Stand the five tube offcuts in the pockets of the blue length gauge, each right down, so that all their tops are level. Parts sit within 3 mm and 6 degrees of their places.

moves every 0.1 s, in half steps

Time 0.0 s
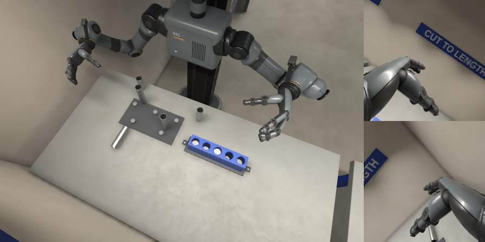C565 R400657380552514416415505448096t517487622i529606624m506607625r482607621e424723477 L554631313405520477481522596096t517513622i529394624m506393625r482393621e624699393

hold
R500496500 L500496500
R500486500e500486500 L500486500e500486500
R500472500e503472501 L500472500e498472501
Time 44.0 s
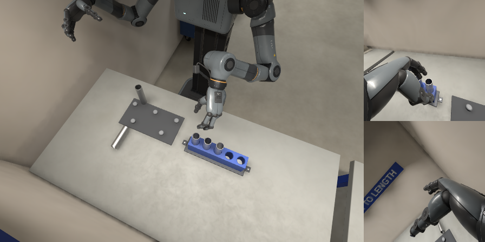C565 R411621403552514416415505448096t517487622i529606623m506607625r482607621e436686500 L513671334456589487476502597053t517488624i527418625m506418624r487460567e598681395

L422506569498498510500e460514500
L421506572498498510500e453516500
L422506569500498509500e447516501
L422504569500498509500e444512503
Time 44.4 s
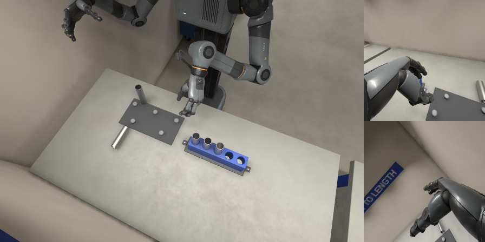C565 R411621403552514416415505448096t517487622i529606623m506607625r482607621e436686500 L496672349450585485474502596053t517488624i527418625m506418624r487460567e588684395

L422506569500498509500e441512507
L422506569498498510500e439510507
L421504572498498510500e437508508
L421504572501498511500e434506510
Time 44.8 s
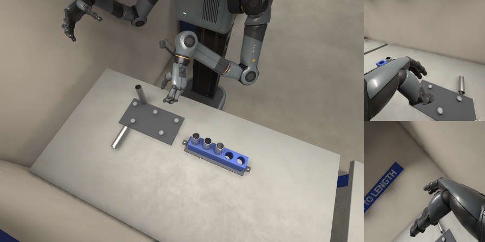C565 R411621403552514416415505448096t517487622i529606623m506607625r482607621e436686501 L479673364444581482471501596053t517488624i527418625m506418624r487460567e575687397

L422506569501498511500e434504515
L421510567498498510500e435504518
L422512564498498510500e436500520
L430520557500498509500e448500521
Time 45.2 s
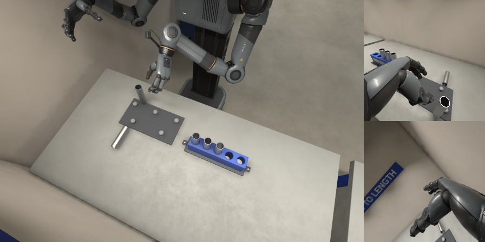C565 R411621403552514416415505448096t517487622i529606623m506607625r482607621e436686500 L463675378439577480469500595053t517488624i527418625m506418624r487460567e561687400

L441526542499498507500e460500519
L456530524e478502515
L469530510500500504500e491502509
L487520504
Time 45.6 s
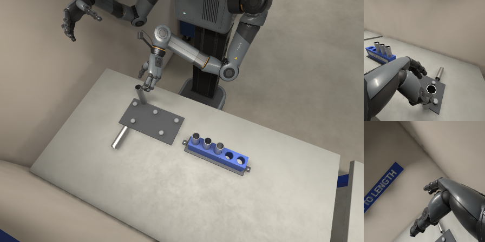C565 R411621403552514416415505448096t517487622i529606623m506607625r482607621e436686501 L454681383437574479468500595053t517488624i527418625m506418624r487460567e554687404

hold
hold
hold
hold
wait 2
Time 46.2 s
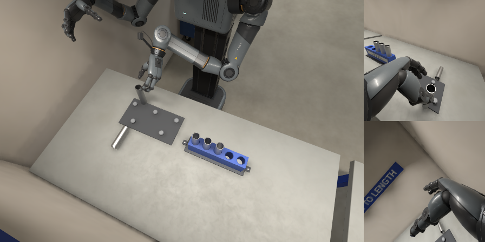C565 R411621403552514416415505448096t517487622i529606623m506607625r482607621e436686500 L454681383437574479468500595053t517488624i527418625m506418624r487460567e555688404

L494516496
L488534495
L484544494
L481544494t500498500i500502500m500502500
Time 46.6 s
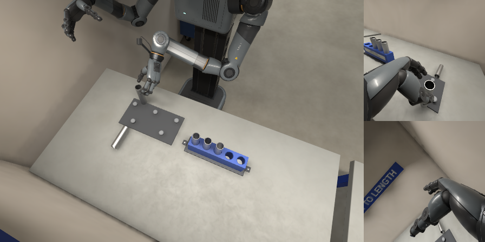C565 R411621403552514416415505448096t517487622i529606623m506607625r482607621e436686500 L451689382437574479468500595053t517488624i527418625m506418624r487460567e555688405

L481538494t500494500
L487528495t500498500
L493516499t500495500i500502500m500502500
Lt500501500i500501500m500501500
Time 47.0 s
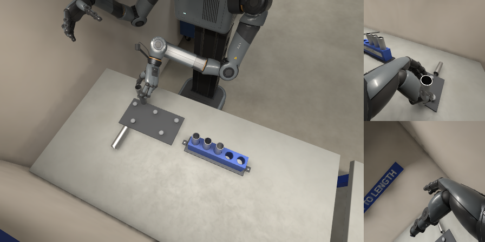C565 R411621403552514416415505448096t517487622i529606623m506607625r482607621e436686500 L448694381437574479468500595047t517484624i527420625m506421624r487460567e555689406

hold
Lt500498500i500503500m500502500
Lt500492500i499508500m500508500
Lt500488500i499512500m500512500
Lt500489500i499512500m500512500
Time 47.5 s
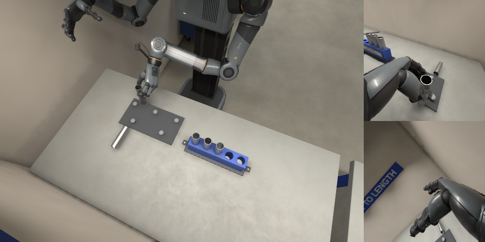C565 R411621403552514416415505448096t517487622i529606623m506607625r482607621e436686500 L448694381437574479468500595030t517476624i526430625m506430624r487460567e555689406

Lt500499500i500500499m500499500
Lt501493498i500502499m500502499r500500498
Lt501485496i500504499m500505498r500500497
Lt502483495i499508498m500508497
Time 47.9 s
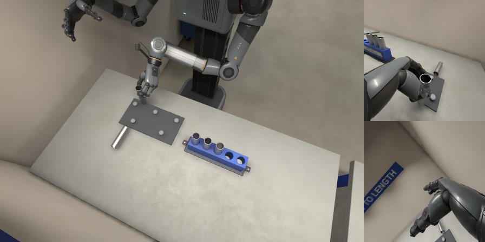C565 R411621403552514416415505448096t517487622i529606623m506607625r482607621e436686500 L448694381437574479468500595025t517473623i525432624m506430624r487460565e555689406

Lt501484496i499509498m500509497r500500497
Li499509498m500510497r500500497
hold
Lr500500497
hold
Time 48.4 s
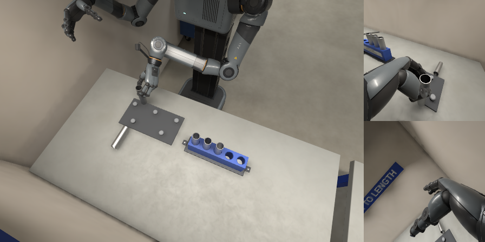C565 R411621403552514416415505448096t517487622i529606623m506607625r482607621e436686500 L448694381437574479468500595024t517473623i525433624m506431624r487460560e555689406

L502496499
L504480498r500499498e497494490
L508460494e494490487
L520442486e497492486
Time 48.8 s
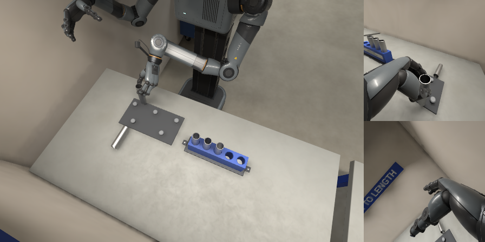C565 R411621403552514416415505448096t517487622i529606623m506607625r482607621e436686500 L450688380437574479468500595024t516473623i525433624m506431624r487459558e554688404

L533434477500498500500r500499498e506492484
L550434462e521494479
L567440450e535496476
L578450442499498498500e549500476
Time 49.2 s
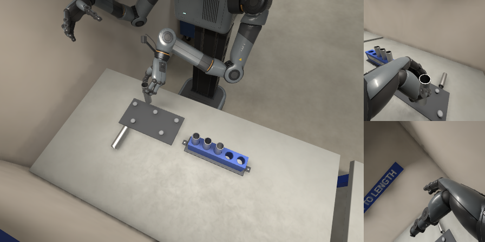C565 R411621403552514416415505448096t517487622i529606623m506607625r482607621e436686501 L461675371437575479467500595024t516473623i525433624m506431624r487458557e559687400

L583458437e555498480
L585462436499498498500e558498483
L586464438e559496485
L586464438499496498500e556494488
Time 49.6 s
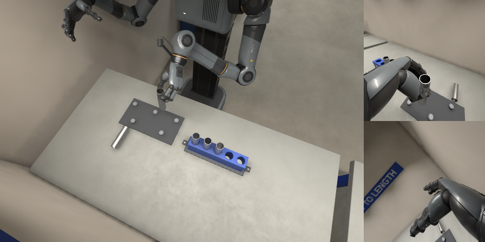C565 R411621403552514416415505448096t517487622i529606623m506607625r482607621e436686500 L479667358438575478467500594024t516473623i525433624m506431624r487458556e571686396

L585464436e553492490
L585464436e551492491
L584464439500498500500e549490492
L586464438
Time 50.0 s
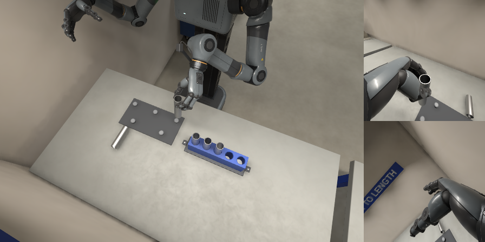C565 R411621403552514416415505448096t517487622i529606623m506607625r482607621e436687500 L497660344438575477465499594024t516473623i525433624m506431624r487458556e583685394

L586464438499498498500t503484496r500499500
L586464438498496496500
L583462437e534484492
L583464437e533482491
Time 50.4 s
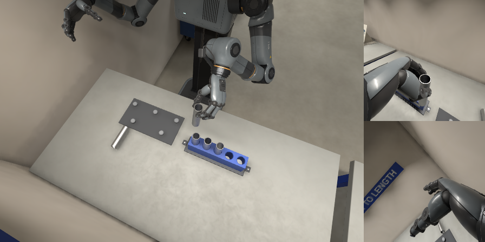C565 R411621403552514416415505448096t517487622i529606623m506607625r482607621e436686500 L515652330440576477464500593024t517473623i525433624m506431624r486457556e591682393

L586464438501496497500e531482490
L586464438e526480490
L584464439e526480490
L586474438e527482491
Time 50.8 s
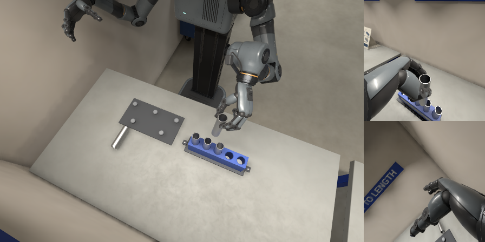C565 R411621403552514416415505448096t517487622i529606623m506607625r482607621e436686501 L534645316441577477463500593024t517473623i525433624m506431624r486457556e597678391

L586490438499496498500e526488498
L577524443e526502516
L562558454e526516534
L538580473499498498500e520528546
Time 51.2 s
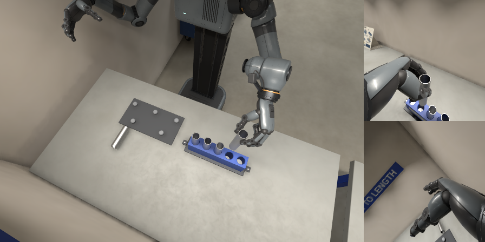C565 R411621403552514416415505448096t517487622i529606623m506607625r482607621e436686500 L549652304442577476461500592024t517473623i525433624m506431624r486457556e603678394

L517586489499496498500e512532548
L502578499e506528544
L501564502
L501546502
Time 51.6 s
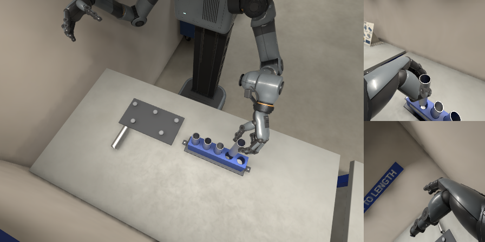C565 R411621403552514416415505448096t517487622i529606623m506607625r482607621e436686500 L550668304442578475460500592024t517473623i525433624m506431624r486457556e605684404

L501532502
hold
L498502501
hold
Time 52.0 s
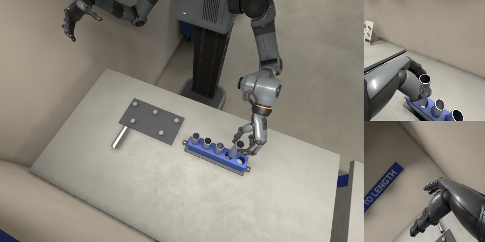C565 R411621403552514416415505448096t517487622i529606623m506607625r482607621e436686501 L550671304442578475460500592024t517473623i525433624m506431624r486457556e605685406

hold
L501498502
hold
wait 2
L497504499
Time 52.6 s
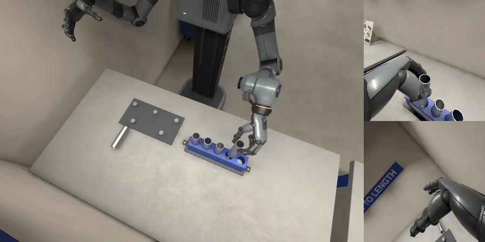C565 R411621403552514416415505448096t517487622i529606623m506607625r482607621e436686501 L550671304442578475460500592024t517473623i525433624m506431624r486457556e605685406

L493512499
L493516499
L497518499
L500518500
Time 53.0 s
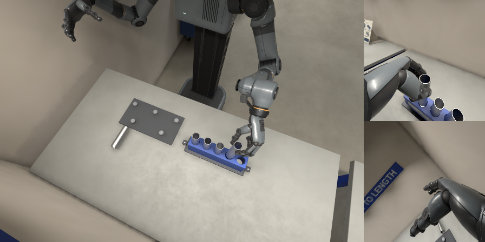C565 R411621403552514416415505448096t517487622i529606623m506607625r482607621e436686501 L548675303442578475460500592024t517473623i525433624m506431624r486457556e604686407

L501518502
L500522504497500499500
L501526506496500500500
L500536504
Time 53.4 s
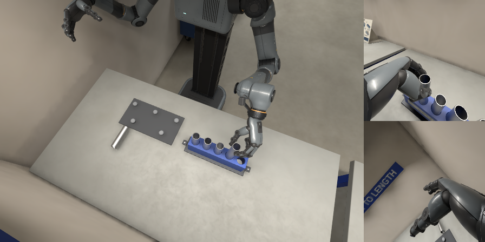C565 R411621403552514416415505448096t517487622i529606623m506607625r482607621e436686501 L548680304442577474460501592024t517473623i525433624m506431624r486457556e604688411

L501542502
L501544502
L501542502e504506518
L503534501
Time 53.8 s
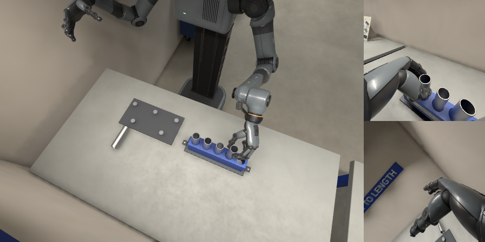C565 R411621403552514416415505448096t517487622i529606623m506607625r482607621e436686501 L548689304442577473461502592024t517473623i525433624m506431624r486457556e604690415

L503524501
L504514503
hold
Lt500484496
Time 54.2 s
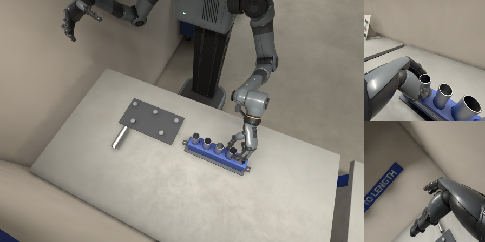C565 R411621403552514416415505448096t517487622i529606623m506607625r482607621e436686501 L548692304442577473461502592024t518473623i525433624m506431624r486457556e604690416

hold
L503500501t500488497i500506498m500506498
Lt500496499i500502499m500502499
Lt501500500i500499500m500499500
Lt501501500i500499500m500499500
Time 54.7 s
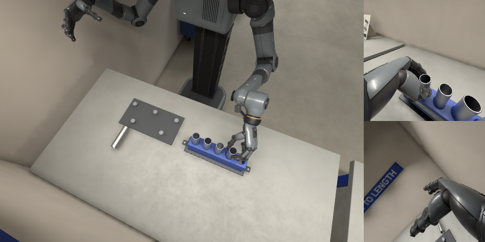C565 R411621403552514416415505448096t517487622i529606623m506607625r482607621e436686501 L548693304442577473460502592027t517475623i526431624m506430624r486457556e604690416

Lt500502500i500498500m500498500
Lt500502500i500498500m500498500
Lt500504500i500496500m500496500
Lm500498500
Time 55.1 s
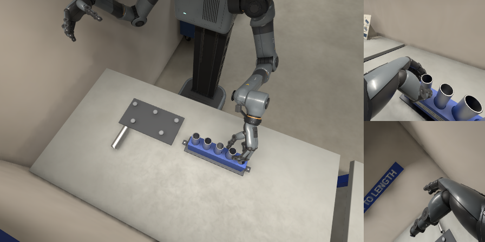C565 R411621403552514416415505448096t517487622i529606623m506607625r482607621e436686500 L549693304442577473460502592033t518478624i526428624m506427624r486457556e604690416

Lt500503500i500498500r500501502
Lr500501505
Lt499501500r500503507
Lt499501500i500499500r500502507
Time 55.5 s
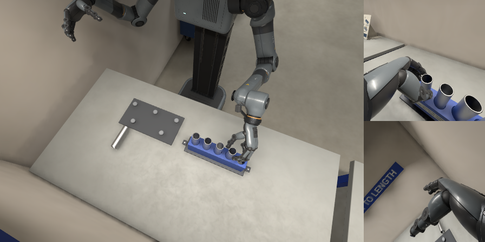C565 R411621403552514416415505448096t517487622i529606623m506607625r482607621e436686500 L549693304442577473460502592036t517480623i526427624m506426624r487459562e604690416

Lr500501505
Lr500500503
hold
L501496502t500503500i500498500m500497500r500500501
L502480504
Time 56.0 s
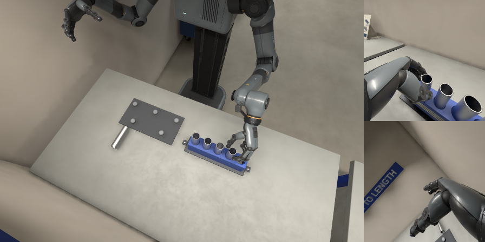C565 R411621403552514416415505448096t517487622i529606623m506607625r482607621e436686500 L549692304442577473460502592038t517481623i526426624m506426624r487460566e604690416

L504462507497500499500i500498500
L502446513494506496500t500504500i500496500m500497500
L498440519491514491500t500503500i500497500
L483444528487522486500t500505500i500495500m500495500
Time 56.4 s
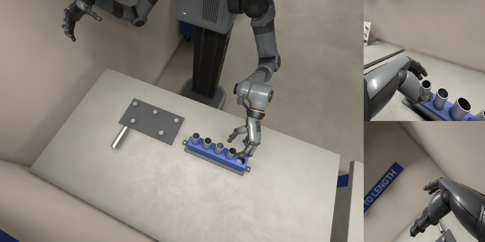C565 R411621403552514416415505448096t517487622i529606623m506607625r482607621e436686501 L549682307443578473465507593046t517485624i526422624m506422625r487460567e607688415

L467454536483526484500t500504500
L450472540480528483500
L440490541481528483500e519492506
L437504540481528485500
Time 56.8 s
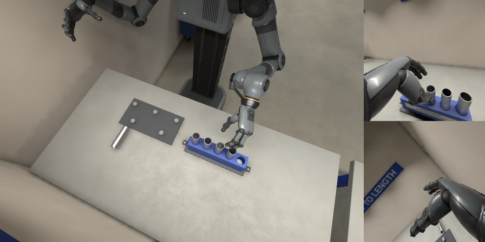C565 R411621403552514416415505448096t517487622i529606623m506607625r482607621e436686500 L539676315448581473486523596053t517488624i527419624m506418625r487460567e611686415

L436512538481528485500
L438516537481528485500
L438516537481528485500
L436516538481528485500
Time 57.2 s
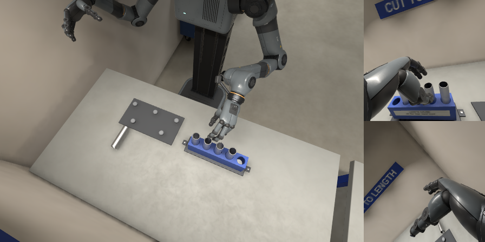C565 R411621403552514416415505448096t517487622i529606623m506607625r482607621e436686501 L526679323452583472509537592053t517488624i527419624m506418625r487460567e612686416

L436516538481528483500
L435516536482528482500
L435516536483530484500
L436516533481530485500
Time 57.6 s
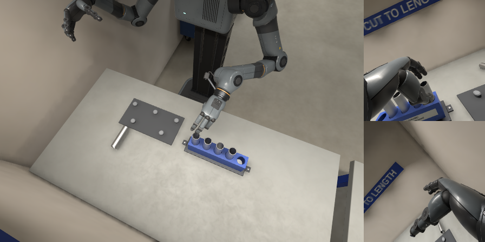C565 R411621403552514416415505448096t517487622i529606623m506607625r482607621e436686501 L512682331457585470534546582053t517488624i527419624m506418625r487460567e611685414

L435516532481528485500
L432516529481528485500
L431516527481528485500e484490463
L431516523481528485500
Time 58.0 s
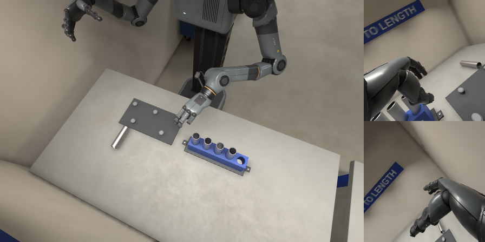C565 R411621403552514416415505448096t517487622i529606623m506607625r482607621e436686501 L498686338461585466555552565053t517488624i527419624m506418625r487460567e608684408

L430516521481528485500
L429516519481528485500
L428516517483528484500
L428516513483528484500
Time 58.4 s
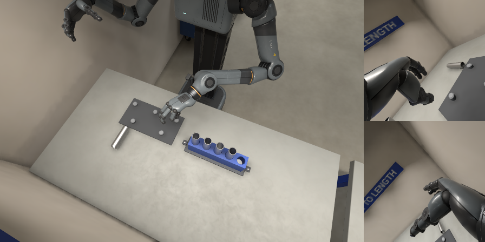C565 R411621403552514416415505448096t517487622i529606623m506607625r482607621e436686500 L483690342464585462574551544053t517488624i527419624m506418625r487460567e601682398

L427516509481528485500
L427516509481528485500
L427516509481528485500
L428514508481528485500
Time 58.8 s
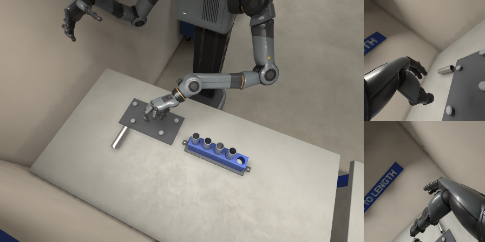C565 R411621403552514416415505448096t517487622i529606623m506607625r482607621e436686500 L467694343466584457587546520053t517488624i527419624m506418625r487460567e591677388

L428516508481528485500
L427516506483528484500
L426516507483528484500
L427516509481528485500
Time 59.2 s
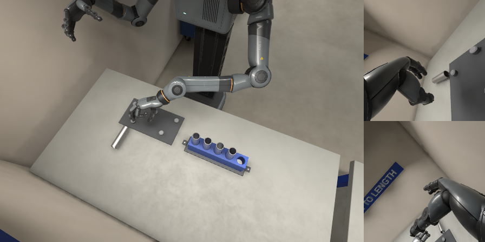C565 R411621403552514416415505448096t517487622i529606623m506607625r482607621e436686501 L452697344467581452594535496053t517488624i527419624m506418625r487460567e578670379

L427520509481530485500
L429524506483530484500
L433528504483528484500
L443530501484524486500
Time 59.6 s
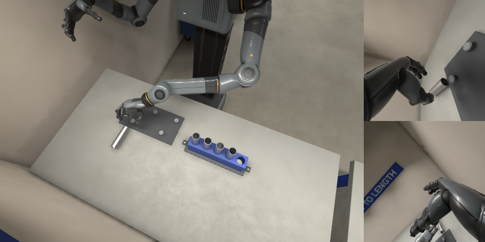C565 R411621403552514416415505448096t517487622i529606623m506607625r482607621e436686501 L437703345467579448594521472053t517488624i527419624m506418625r487460567e563660374

L454532498486522489500
L469530495489518492500
L482526495492512493500
L494514496
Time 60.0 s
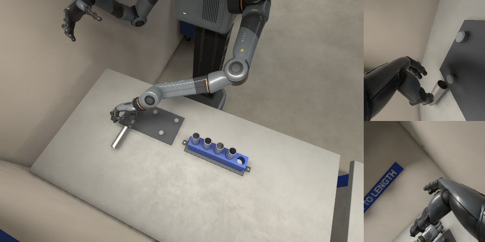C565 R411621403552514416415505448096t517487622i529606623m506607625r482607621e436686501 L429709343465576445590511458053t517488624i527419624m506418625r487460567e552654373

L499504498500502500500
L502500499
hold
hold
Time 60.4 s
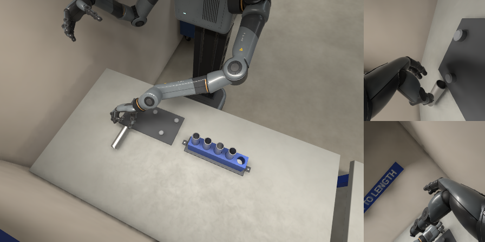C565 R411621403552514416415505448096t517487622i529606623m506607625r482607621e436686500 L429709343465576445590511457053t517488624i527419624m506418625r487460567e552653373

hold
hold
L500516496
L497532490t500498500i500502500m500502500
L494542487t500494500
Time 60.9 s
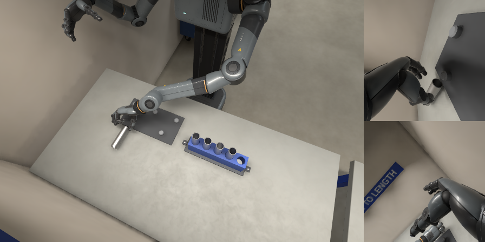C565 R411621403552514416415505448096t517487622i529606623m506607625r482607621e436686500 L429714342465576445590510457052t517488624i527419624m506419625r487460567e551654374

L492542484t500497500i500502500
L493538486t500497500m500501500
L493528490t501492499i500505500m500505499r500500498
L496514495t500499500i500501500m500501500r500500501
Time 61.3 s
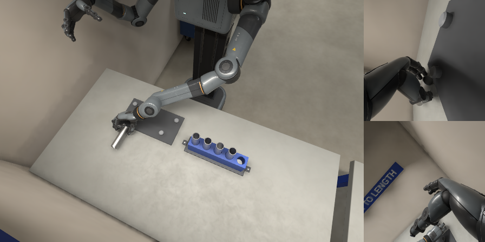C565 R411621403552514416415505448096t517487622i529606623m506607625r482607621e436686500 L427721339465576445590510457042t517481623i526423624m506422624r487460566e546656377

Lt500492499i500504500m500504499r500500499
Lt500503500i500500501m500500501r500500501
Li500500501
Li500499500
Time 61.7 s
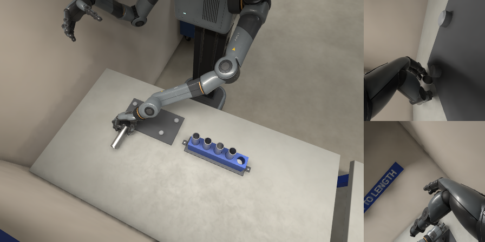C565 R411621403552514416415505448096t517487622i529606623m506607625r482607621e436686500 L427721339465576445590511457042t517482623i526423625m506423625r487460567e545656378

hold
Lt500497501i499506500m500505500
Lt500491501i499512500m500510500
Lt500488501i499512500m500513500
Lt500489500i499507500m500506500
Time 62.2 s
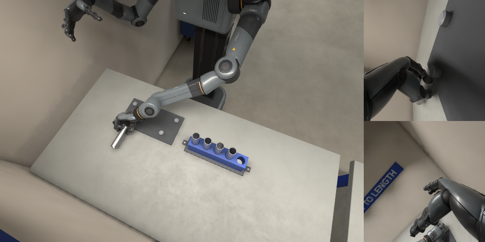C565 R411621403552514416415505448096t517487622i529606623m506607625r482607621e436686500 L427721339465576445590511457028t517477624i525432625m506431625r487460567e545656378

Lt500498499
Lt501491497i500506498m500504498r500500499
Lt501485495i499509497m500508496r500500497
Lt502480495i499511497m500510496
